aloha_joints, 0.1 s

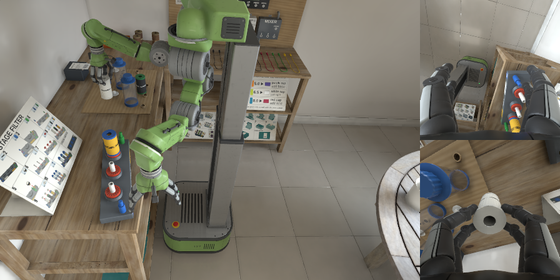R joints 1 -11 86 38 61 -150 -11, 517 -209 222, 0 -1 -100, 32 95 -1, 39, tips 19 -28 146, 18 27 146, -18 27 146, -18 -29 146. L joints 73 -43 96 65 105 165 -137, 180 511 222, 0 0 -100, 98 20 0, 126, tips 18 74 147, 18 -74 147, -18 -74 147, -18 74 147. Torso joints 830. Base. Camera 76 1009 965, -8 -73 -68, -100 4 8
[1.267, -0.750, 1.680, 1.132, 1.830, 2.879, -2.382, 1.00, 0.018, 0.074, 0.147, 0.018, -0.074, 0.147, -0.018, -0.074, 0.147, -0.018, 0.074, 0.147, 0.025, -0.185, 1.506, 0.663, 1.070, -2.614, -0.200, 0.31, 0.019, -0.028, 0.146, 0.018, 0.027, 0.146, -0.018, 0.027, 0.146, -0.018, -0.029, 0.146, 0.830, 0.000, 0.000, 0.000]

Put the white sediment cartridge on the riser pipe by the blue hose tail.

[1.266, -0.749, 1.681, 1.131, 1.830, 2.880, -2.382, 1.00, 0.018, 0.074, 0.147, 0.018, -0.074, 0.147, -0.018, -0.074, 0.147, -0.018, 0.074, 0.147, -0.012, -0.183, 1.585, 0.588, 1.108, -2.652, -0.129, 0.19, 0.019, -0.017, 0.143, 0.018, 0.010, 0.141, -0.018, 0.010, 0.141, -0.018, -0.010, 0.141, 0.830, 0.000, 0.000, 0.000]
